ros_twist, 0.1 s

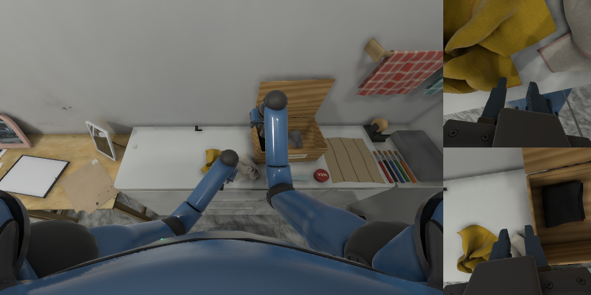R 606 -157 225, 33 10 -94, 9 -99 -7, 24. L 415 -15 33, 3 6 -100, -47 -88 -7, 32. Base. Head 0 58. Camera 99 0 832, 53 0 -85, 0 -100 0

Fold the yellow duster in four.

right_twist: {linear: {x: 0.000, y: 0.000, z: 0.000}, angular: {x: 0.00, y: 0.00, z: 0.00}}
right_gripper: {position: 0.024}
left_twist: {linear: {x: 0.000, y: 0.000, z: -0.028}, angular: {x: 0.00, y: 0.00, z: 0.00}}
left_gripper: {position: 0.032}
cmd_vel: {linear: {x: 0.000, y: 0.000}, angular: {z: 0.00}}
head: {pan: 0.00, tilt: 0.00}
